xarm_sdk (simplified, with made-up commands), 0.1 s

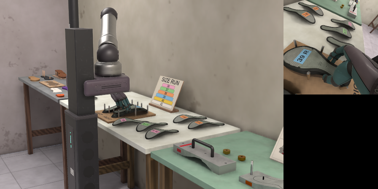R 244 159 52, 31 1 -95, 1 -100 -1, 43, tips 16 16 124, 24 76 126, 6 73 126, -11 43 56, -22 42 51. Base. Camera -782 -1775 601, 50 84 -21, 86 -51 0
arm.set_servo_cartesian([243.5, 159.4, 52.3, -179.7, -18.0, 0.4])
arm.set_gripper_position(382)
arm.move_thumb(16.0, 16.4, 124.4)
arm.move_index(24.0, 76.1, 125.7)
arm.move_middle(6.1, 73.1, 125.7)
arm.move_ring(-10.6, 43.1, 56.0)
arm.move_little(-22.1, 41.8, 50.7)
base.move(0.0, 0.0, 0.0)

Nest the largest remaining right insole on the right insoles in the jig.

arm.set_servo_cartesian([243.6, 159.5, 46.8, -179.6, -18.1, 0.4])
arm.set_gripper_position(378)
arm.move_thumb(16.0, 15.4, 124.4)
arm.move_index(24.0, 77.1, 125.7)
arm.move_middle(6.1, 74.1, 125.7)
arm.move_ring(-10.8, 43.4, 55.9)
arm.move_little(-21.8, 41.8, 50.7)
